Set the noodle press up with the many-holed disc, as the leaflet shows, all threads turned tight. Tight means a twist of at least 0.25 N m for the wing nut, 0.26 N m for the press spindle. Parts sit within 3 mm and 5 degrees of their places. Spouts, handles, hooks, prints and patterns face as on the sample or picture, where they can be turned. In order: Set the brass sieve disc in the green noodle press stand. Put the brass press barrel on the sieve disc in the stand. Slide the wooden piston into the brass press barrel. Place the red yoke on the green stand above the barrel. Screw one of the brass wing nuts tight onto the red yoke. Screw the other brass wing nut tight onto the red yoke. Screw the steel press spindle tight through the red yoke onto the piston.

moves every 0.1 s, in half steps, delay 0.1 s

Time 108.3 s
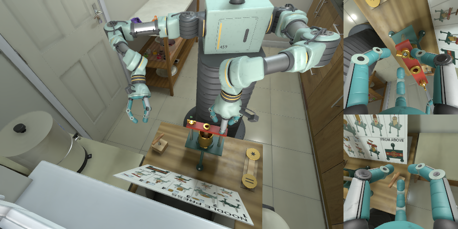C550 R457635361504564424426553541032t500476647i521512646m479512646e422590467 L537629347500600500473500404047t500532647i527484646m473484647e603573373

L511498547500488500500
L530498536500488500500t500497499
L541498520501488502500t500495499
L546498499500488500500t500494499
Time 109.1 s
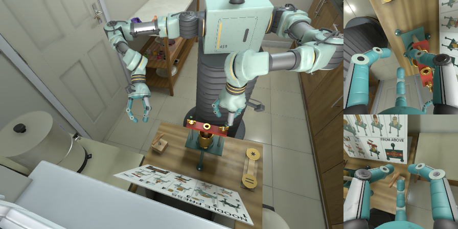C550 R458635361504564423426553541032t500476647i521512646m479512646e422590467 L544629352500600500488500401045t500528646i527484646m473484647e612575371

L468500468500488500500t500503501
L456498488500488500500t500504501
L455498505500488500500t500505501
L461496525498488501500
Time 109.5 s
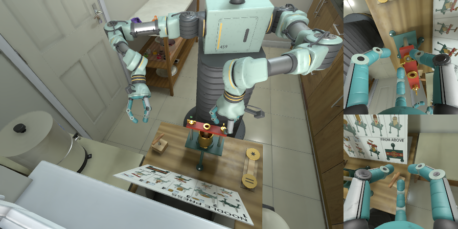C550 R458635361504564424426553541032t500476647i521512646m479512646e422590467 L539630345500600501496501400045t500529646i527484646m473484647e605575372

L472496539498488501500
L493498548498488501500
L511498547500488500500
L529498534500488500500t500496499
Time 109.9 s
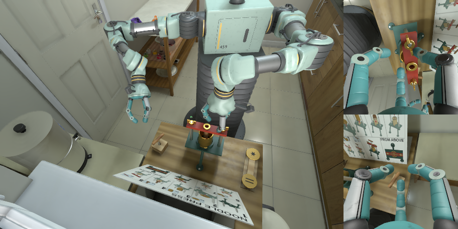C550 R457635361504564424426553541032t500476647i521512646m479512646e422590467 L534630351500600500504500400049t500535647i527484646m473484647e601575373

L540498521502488499500t500495499
L547498498502486499500t500494499
L544498480501486502500t500497500
L527498463500486500500
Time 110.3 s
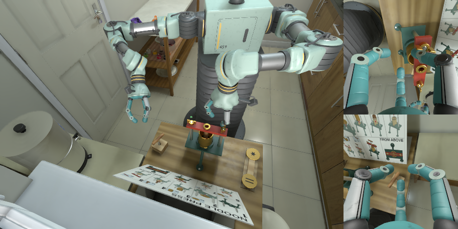C550 R457635361504564424426553541032t500476647i521512646m479512646e422590467 L539630355500600500511500401046t500530646i527484646m473484647e607575372

L509500456500486500500t500502501
L485498458500488500500t500504501
L469498467500488500500
L457498485500488500500t500505501
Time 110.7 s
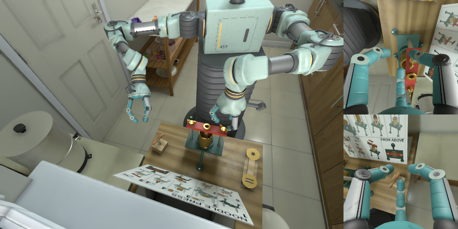C550 R458635361504564424426553541032t500476647i521512646m479512646e422590467 L541630348500600501520501402045t500528646i527484646m473484647e607576372

L455498503498488501500
L460498523498488501500
L472498536498488501500t500501500
L490498547500490500500
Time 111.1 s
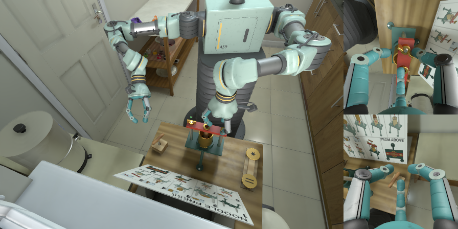C550 R457635361504564424426553541032t500476647i521512646m479512646e422590467 L533630346500600500528500404048t500534647i527484646m474485646e599576374

L508498546500490500500t500497499
L528498537500488500500t500495499m499499501
L542498522500486500500t500494498e542514490
L549498502501486502500t500496499
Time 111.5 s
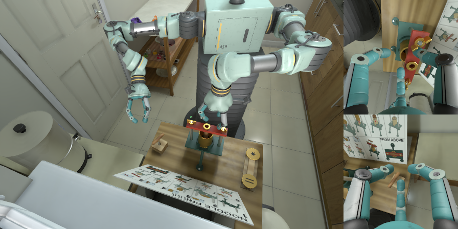C550 R457636361504564424426553541032t500476647i521512646m479512646e422590467 L532630353500600500534500406048t500534647i527484646m473484647e601576373

L544498484503486501500
L528500465502486499500t500501501
L511500455502486499500t500503501
L488500459500488500500t500504501
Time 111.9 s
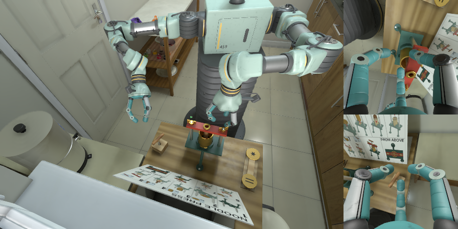C550 R458635361504564423426553541032t500476647i521512646m479512646e422590467 L540630351499600500542501409044t500527645i527484646m473484647e607577372

L477500465500488500500t500505501
L488502475t500505501
L507502480
L516502491498500501500
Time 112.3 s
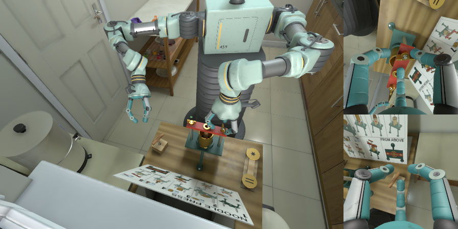C550 R457635361504564424426553541032t500476647i521512646m479512646e422590467 L537630344500600501549501413047t500531646i527484646m473484647e601577373

Lt500499500
L506498503
Lt500496500i497501501m504503500
Lt500488500i491505501m511507500
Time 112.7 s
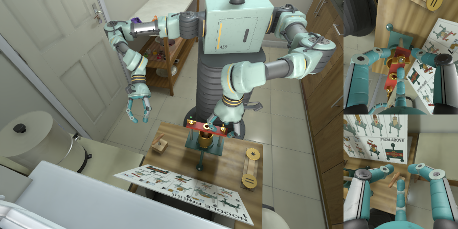C550 R458635361504564424426553541032t500476647i521512646m479512646e422590467 L539631342499600500549500413047t500532647i527484646m473484647e603578372

Lt500488500i490506500m511507499
Lt500488500i489507500m511506500
Lt500497499i495503498m505502498
Lt500493497i491505496m510505496
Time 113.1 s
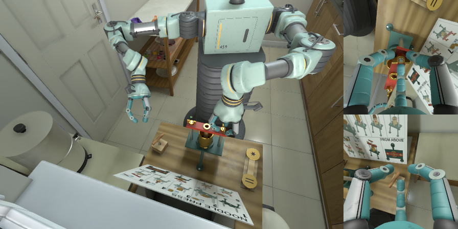C550 R457635361504564424426553541032t500476647i521512646m479512646e422590467 L539631342500600500549500413024t500519647i518490647m483491647e603578372

Lt500488495i486508493m515508492
Lt500491496i489506495m512507494
hold
Lt500493497
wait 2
L501496502500544500500
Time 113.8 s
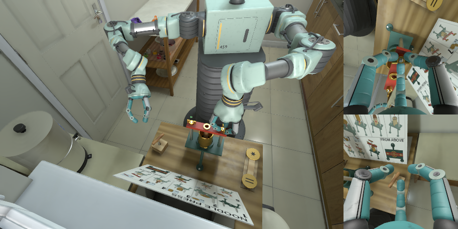C550 R457635361504564424426553541032t500476647i521512646m479512646e422590467 L539631342500600500549500413015t500516646i513493645m487492646e603578372

L501496502500590500500
L499496503500620500500
L499496503500624500500
L499496503500626500500t500492496i490505495m512507494
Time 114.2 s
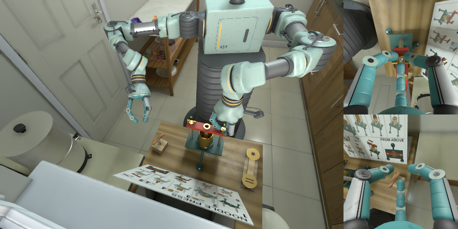C550 R458635361504564424426553541032t500476647i521512646m479512646e422590467 L539631342500600500507500400015t500516646i513493645m487492646e602576373

L499496503500626500500t500491496i488506494m513508493
L499496503500626500500t500490495i487507493m515509492
L500496504498626501500t500489495i486507492m516510491e494496501
L500496504498628501500
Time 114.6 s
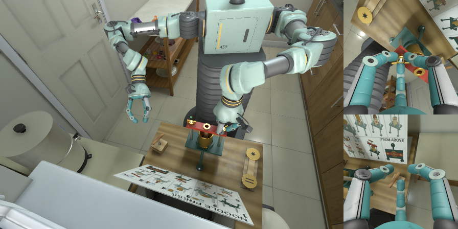C550 R458635361504564424426553541032t500476647i521512646m479512646e422590467 L539631342501600501433501425014t500515645i513493645m487492646e602572374

L500496504501628502500
L500496507502628499500
L498496508500628500500
L500496512500628500500
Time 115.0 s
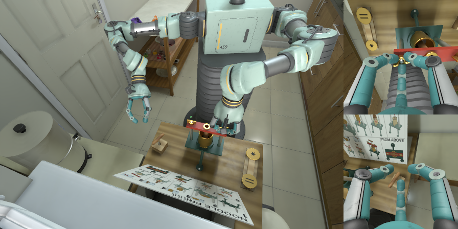C550 R458636360504564424426553541032t500476647i521512646m479512646e422590467 L539631341501600500400501496014t500515646i508491644m483495647e601571374

L502496515503622501500
L506496506500496500500i496506497m524505489
hold
L508496507
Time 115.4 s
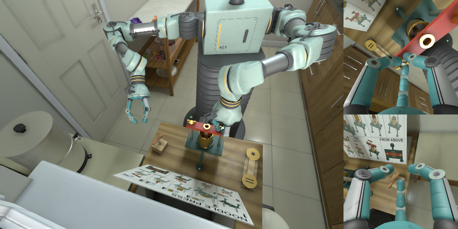C550 R457636360504564424426553541032t500476647i521512646m479512646e422590468 L537631340501600499415501553012t500513645i503496640m477497648e601568374

hold
Li493501496m521507489
hold
L504498507503518501500t500492496i493501497m520508490
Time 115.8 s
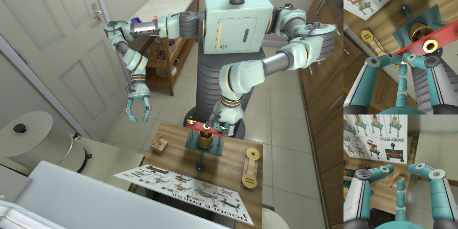C550 R457635361504564424426553541032t500476647i521512646m479512646e422590468 L538631341501600498406501533011t500513645i506497641m480495648e601569375

L505500509504542502500
L507500512504562502500
L507500517503570501500
L508500518502574499500i498503499m525503490
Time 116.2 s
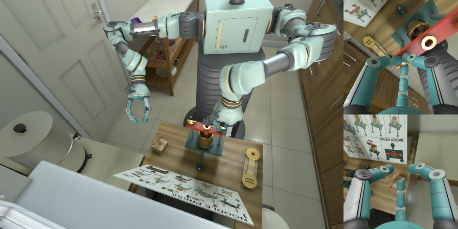C550 R457636360504564424426553541032t500476647i521512646m479512646e422590467 L538631340499600499415500552011t500513645i503497640m478498647e601569374

L512500521502574499500
L508494507498480501500
hold
hold
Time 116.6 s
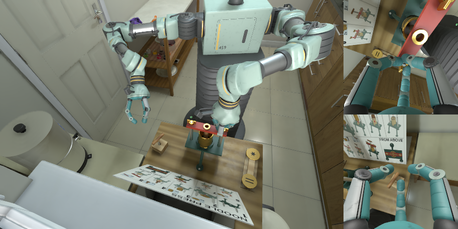C550 R457636360504565424426553542032t500476647i521512646m479512646e422590468 L536631340500600500434501575010t500510644i501497640m473500648e600567375

hold
hold
L510498510501466502500t500496498i501500500m524502491
L512498514501430502500t500498498i503499501m522501492
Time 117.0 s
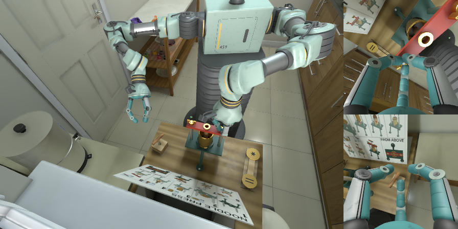C550 R457635361504564424426553541032t500476647i521512646m479512646e422590467 L537631340500600499422501562010t500511644i502498640m476498648e600568375

L514500517503406501500t500499499m520501493
L512500516503406501500i500498501
L508500514503434501500t500497498i495499499m516505492
Lt500495498i493500498m517507491
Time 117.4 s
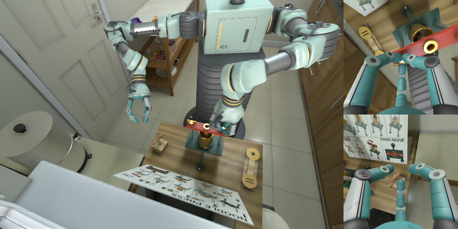C550 R458635361504564424426553541032t500476647i521512646m479512646e422590467 L539631341499600499402500518010t500511644i510499642m484494647e602568374

L505498509t500499499i497498499m511505494
Lt500508502i505493502m500500498
Lt500513503i511490504m493496500
L502496508t500513503i512489504m492495500
